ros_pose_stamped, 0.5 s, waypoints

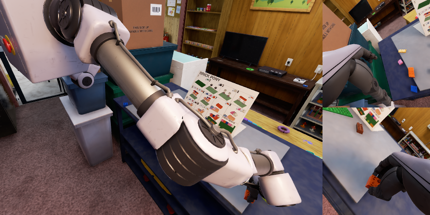R 321 -672 69, 0 -1 -100, 99 15 0, 25, tips 15 25 124, 22 66 125, 5 66 125, -12 41 57, -27 39 53. L 470 275 352, 0 0 -100, -100 0 0, 96, tips 15 12 123, 26 -105 124, 5 -106 125, -16 -106 122, -40 -102 103. Base. Camera -163 -605 642, 66 52 -53, 65 -76 5
right_pose: {position: {x: 0.3211, y: -0.6721, z: 0.0691}, orientation: {x: 0.654, y: 0.757, z: -0.002, w: 0.002}}
right_gripper: {position: 0.0254}
right_thumb: {thumb_x: 0.0149, thumb_y: 0.0253, thumb_z: 0.1240}
right_index: {index_x: 0.0221, index_y: 0.0656, index_z: 0.1251}
right_middle: {middle_x: 0.0050, middle_y: 0.0657, middle_z: 0.1250}
right_ring: {ring_x: -0.0116, ring_y: 0.0413, ring_z: 0.0570}
right_little: {little_x: -0.0274, little_y: 0.0388, little_z: 0.0528}
left_pose: {position: {x: 0.4699, y: 0.2748, z: 0.3523}, orientation: {x: 0.707, y: -0.707, z: 0.000, w: 0.000}}
left_gripper: {position: 0.0960}
left_thumb: {thumb_x: 0.0150, thumb_y: 0.0120, thumb_z: 0.1231}
left_index: {index_x: 0.0259, index_y: -0.1054, index_z: 0.1244}
left_middle: {middle_x: 0.0050, middle_y: -0.1062, middle_z: 0.1253}
left_ring: {ring_x: -0.0161, ring_y: -0.1063, ring_z: 0.1217}
left_little: {little_x: -0.0397, little_y: -0.1020, little_z: 0.1032}
base: {forward: 0.0000, left: 0.0000, turn_left: 0.000}

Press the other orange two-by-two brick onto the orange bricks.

right_pose: {position: {x: 0.3213, y: -0.6720, z: 0.0771}, orientation: {x: 0.654, y: 0.757, z: -0.001, w: -0.002}}
right_gripper: {position: 0.0106}
right_thumb: {thumb_x: 0.0192, thumb_y: 0.0599, thumb_z: 0.1103}
right_index: {index_x: 0.0206, index_y: 0.0473, index_z: 0.1187}
right_middle: {middle_x: 0.0050, middle_y: 0.0483, middle_z: 0.1176}
right_ring: {ring_x: -0.0116, ring_y: 0.0422, ring_z: 0.0562}
right_little: {little_x: -0.0273, little_y: 0.0393, little_z: 0.0520}
left_pose: {position: {x: 0.4698, y: 0.2749, z: 0.3523}, orientation: {x: 0.707, y: -0.707, z: 0.000, w: 0.000}}
base: {forward: 0.0001, left: 0.0002, turn_left: 0.000}
